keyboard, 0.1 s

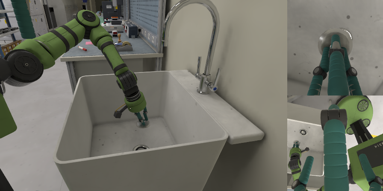R -162 37 150, 0 100 0, -55 0 -83, 102. L 4 476 623, 28 95 16, 83 -16 -54, 20. Camera 646, 1 48 87, 100 -1 0

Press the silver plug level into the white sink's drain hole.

L> a1 f20 s5 x9
